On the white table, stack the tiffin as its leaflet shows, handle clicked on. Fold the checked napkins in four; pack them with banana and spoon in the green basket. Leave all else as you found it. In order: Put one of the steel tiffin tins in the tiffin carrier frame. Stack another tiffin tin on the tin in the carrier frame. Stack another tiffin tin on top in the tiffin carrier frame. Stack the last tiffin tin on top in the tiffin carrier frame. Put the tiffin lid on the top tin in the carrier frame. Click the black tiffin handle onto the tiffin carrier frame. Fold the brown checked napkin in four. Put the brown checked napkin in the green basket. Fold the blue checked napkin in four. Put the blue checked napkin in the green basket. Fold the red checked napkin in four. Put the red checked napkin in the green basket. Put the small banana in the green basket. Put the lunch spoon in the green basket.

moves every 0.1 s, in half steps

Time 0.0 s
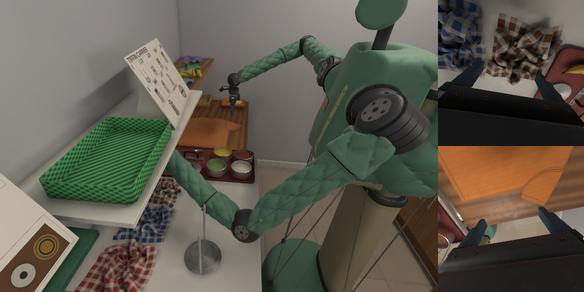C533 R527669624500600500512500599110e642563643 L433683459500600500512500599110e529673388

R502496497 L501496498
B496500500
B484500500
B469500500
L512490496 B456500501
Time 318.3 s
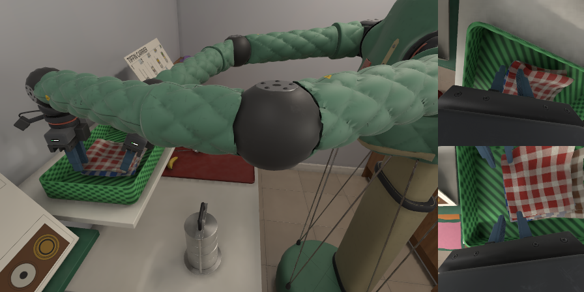C533 R436599379453588497493500600025e521544495 L407600378501600501494499600024e522533321

R503484492500500500503 L502484490500500500504
R506474499 L503472495
R505462506 L504462498
R506454512 L503454502e487486530
R510452514 L505452503
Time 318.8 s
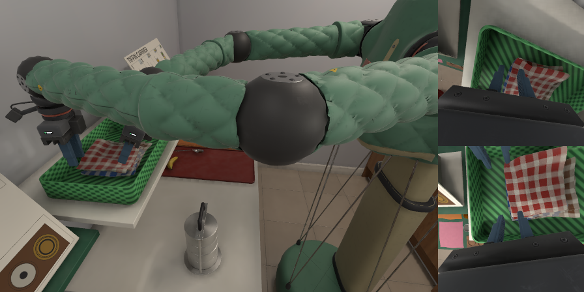C533 R436592380453588497494500600028e521540495 L407592376501600501494499600028e522530319

R513446516 L507444505
R515442520500500500503 L508442506
R516438523 L510436507
R516440523 L512440508
R514450519e498492499 L510452507
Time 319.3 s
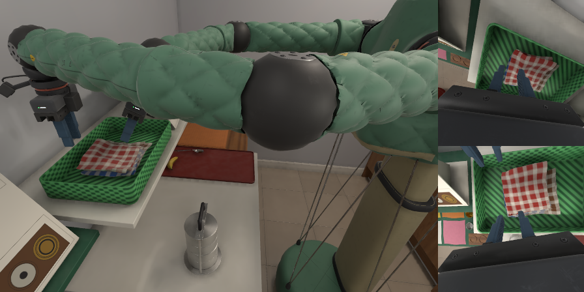C533 R440577384453588497493500600031e520532501 L408578377501600501494499600028e523524319

R510466514e500504493 L507464507
R507482507 L505480506
hold
hold
hold
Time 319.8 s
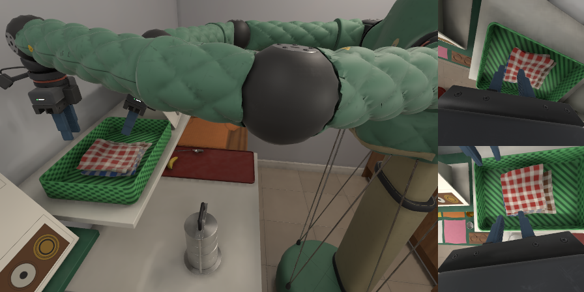C533 R440575385453588497493500600031e520531502 L409575378501600501494499600028e523522319

hold
hold
R504494505 L507494505
R505494506 L507492505
hold
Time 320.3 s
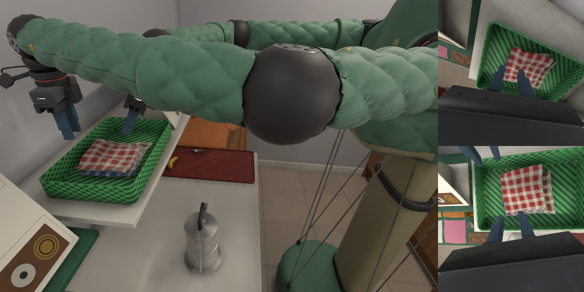C533 R440574386453588497493500600031e520531503 L409575378501600501494499600028e523522318

hold
hold
R513498509500502500500 L506496499499500502500
R525496520500506500500 L509496497
R545494536502508501500 L515494493499502502500
R563492549502512501500 L520492489501504503500
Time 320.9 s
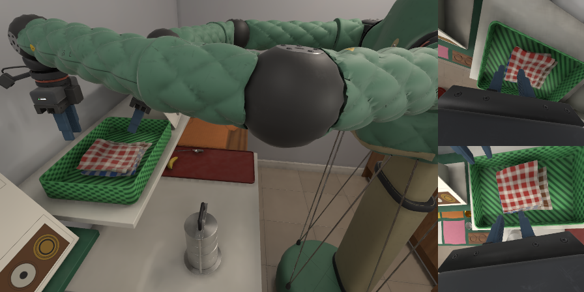C533 R445575389453588499497499600031e520531507 L410575377500600500494500600028e524522317

R575496564503514499500 L525492485501504503500
R578498571501516498500 L529494483499504504500
R574502573496520495500 L535494481499506504500e509504484
R572508575488524492500 L543494476
R567512578482526490500e514552578 L551494475501504503500
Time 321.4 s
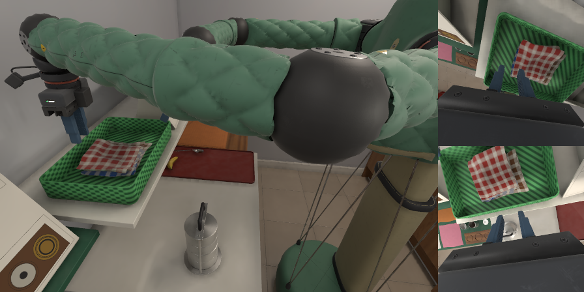C533 R463575406455589504513502599031e522532526 L418574372497600500498500600028e531521307

R560516578479526488500 L556496478
R556518580479526488500 L559496478501502503500
R557520583476528488500 L561498479501502503500
R557518583476528488500 L559496478501504503500
R556518580478528490500 L559496478501504503500
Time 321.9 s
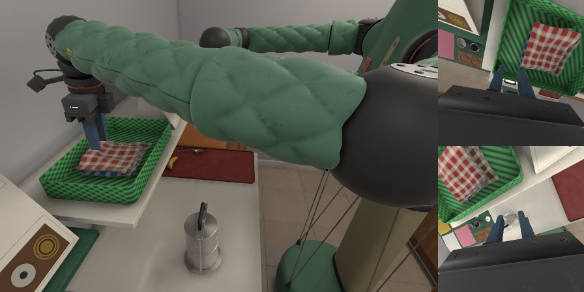C533 R478580427464593495536519591031e529544551 L432574366494600501501499600028e541522293

R555520582479528488500 L560496476
R553520581477528487500 L560496476501502503500
R549522577476526488500 L560496481501504503500
R546528578478526490500 L560498481
R540532579479528488500 L561498482502502501500e530504474
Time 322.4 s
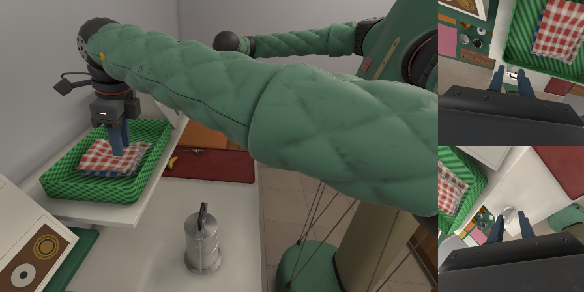C533 R490587447471594485559531575031e543556575 L447574360491600501504499600028e553524281

R535534576479528488504 L560500481501502503500e533500474
R529540574483528486500 L559498482501504503500
R526540571485528483508 L559498482
R521548571488528482500 L559500482499502502500
R516552572488530482504 L560502483499502502500
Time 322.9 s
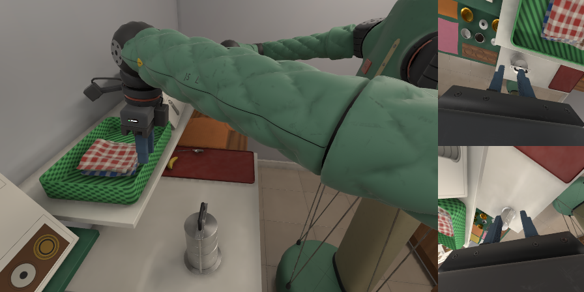C533 R497597466478595477580531552039e559568592 L462575355489599502506499600028e566525272

R512556571488530482500 L561500486501504503500
R510558570486530481504 L561500486
R508560569486530481500 L561500486499502502500
R507560571488530482504 L560500488499502502500
R508560569488530482500 L558502487501502503500e534500482
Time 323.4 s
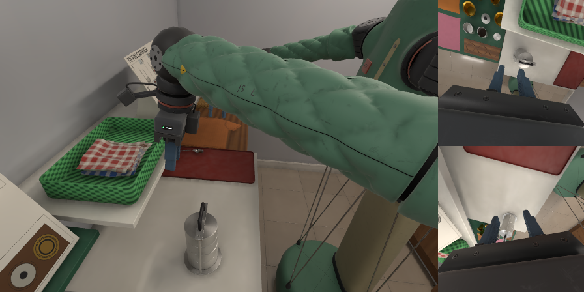C533 R499613483487595471594521526051e575575604 L477576351487599502508500600028e578527264

R505562569487530484504 L561502486501502503500
R507562568487528484500 L561500486501504503500
R507560568488528482504 L561502486
R506554562490528483500 L555500487499502502500
R505552559490526486500 L551500489499502502500
